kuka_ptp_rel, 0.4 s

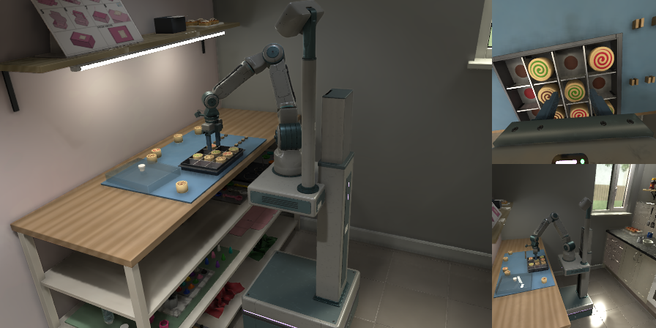R joints -120 -35 -100 125 -42 56 47, 443 20 83, 1 1 -100, -6 -100 -1, 60. Torso joints 488. Base. Camera -559 1552 781, 44 -80 -40, -89 -46 -6

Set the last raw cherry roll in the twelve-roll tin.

PTP_REL {A1 -14.05, A2 -5.82, A3 -8.21, A4 -16.38, A5 -1.24, A6 7.28, A7 0.99}
